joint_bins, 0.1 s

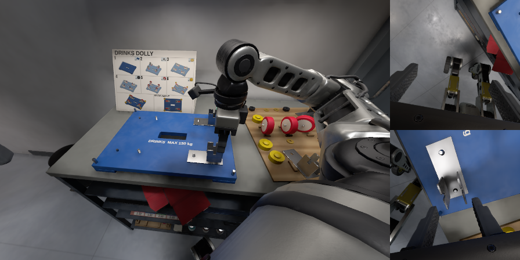R joints 67 71 -49 139 101 -108 22, 281 -255 984, -2 0 -100, 70 -71 -2, 52. L joints 120 48 -89 111 118 -104 67, 359 179 1108, 0 0 -100, 0 -100 0, 110. Torso joints 377. Base. Head -34 42. Camera 109 -47 1257, 62 -42 -67, -56 -83 0

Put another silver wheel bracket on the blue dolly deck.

127 146 133 129 138 131 129 120 128 128 128 128 128 128 128 255 128 128 128 128 128 128
